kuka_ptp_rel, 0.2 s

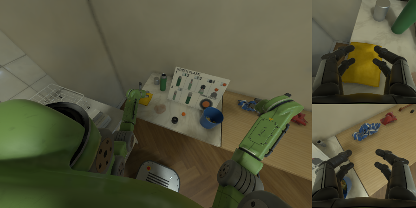R joints 20 -20 88 50 145 88 -105, 607 -429 293, 60 -37 -71, -53 -85 0, 56, tips 18 -36 147, 18 36 146, -18 35 146, -18 -35 146. L joints 18 -10 48 56 25 -58 93, 647 353 76, 70 11 -71, 15 -99 0, 45, tips 18 31 147, 18 -31 146, -18 -31 146, -18 31 147. Torso joints 739. Base. Camera 101 25 795, 54 20 -82, 35 -94 0

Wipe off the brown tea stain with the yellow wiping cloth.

R: PTP_REL {A1 -0.04, A2 0.07, A3 -0.03, A4 -0.06, A5 -0.04, A6 0.00, A7 0.03}
R: GRIP(55.9)
L: PTP_REL {A1 -0.25, A2 1.59, A3 -2.32, A4 -1.80, A5 -0.78, A6 3.01, A7 -1.11}
L: GRIP(45.1)
